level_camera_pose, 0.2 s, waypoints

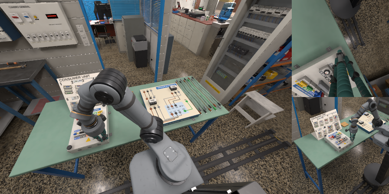R -277 661 247, 0 100 0, 51 0 -86, 24. Base. Camera 737, 0 73 68, 100 0 0
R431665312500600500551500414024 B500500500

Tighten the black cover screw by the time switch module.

R431665312500600501507501400011
